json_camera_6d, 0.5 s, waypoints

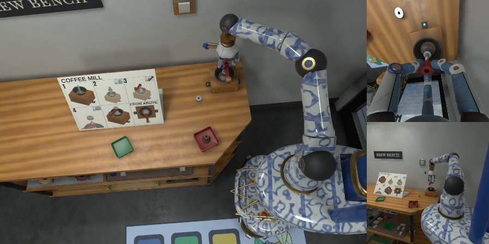R 192 -266 1277, 8 39 92, 61 -74 26, 19, tips 0 -18 146, 13 8 146, -16 9 147. Base. Camera 1294, -6 -35 -94
{"arm": {"position": [0.192, -0.266, 1.277], "rotation": [-0.785, -0.542, 0.301, 0.614, -0.744, 0.262], "gripper": 0.019, "thumb": [0.000, -0.018, 0.146], "index": [0.013, 0.008, 0.146], "middle": [-0.016, 0.009, 0.147]}, "base": [0.000, 0.000, 0.000]}

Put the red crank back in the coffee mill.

{"arm": {"position": [0.190, -0.262, 1.282], "rotation": [-0.789, -0.517, 0.332, 0.605, -0.749, 0.272], "gripper": 0.004, "thumb": [0.000, -0.003, 0.139], "index": [-0.004, -0.002, 0.135], "middle": [0.005, -0.005, 0.134]}, "base": [0.000, 0.000, 0.000]}
